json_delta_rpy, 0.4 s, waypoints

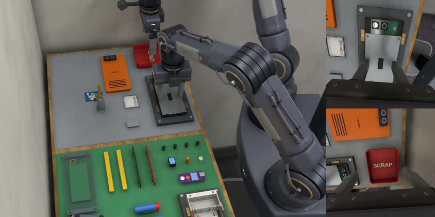R 458 -357 90, 0 0 -100, 16 -99 0, 110. L 397 -154 38, 0 0 -100, -99 -16 0, 53. Base. Camera 512 827 1069, -7 -67 -74, -100 5 4

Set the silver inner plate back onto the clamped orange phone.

{"right": {"position": {"x": 0.1, "y": -0.1, "z": 0.4}}, "left": {"position": {"x": -0.2, "y": 0.2, "z": 7.0}, "rotation": {"roll": -0.2, "pitch": 0.1, "yaw": 0.0}}, "base": {"forward": 0.1, "left": 0.0, "turn_left": 0.0}}
